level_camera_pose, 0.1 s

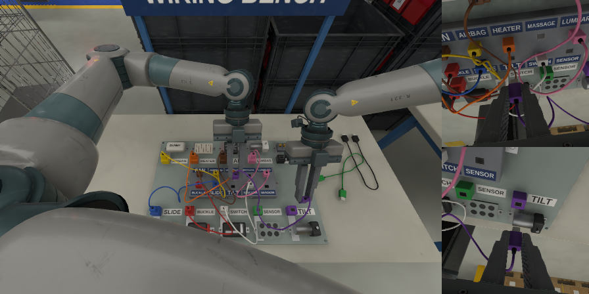R 239 511 159, 3 83 -55, 100 0 5, 19. L 45 509 231, 1 86 -51, 100 1 3, 19. Base. Head 19 57. Camera 644, 0 84 54, 100 0 0
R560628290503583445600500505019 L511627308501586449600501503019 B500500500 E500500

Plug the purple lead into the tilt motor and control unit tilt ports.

R560641289500580441600500500000 L511639308501585447600499501000
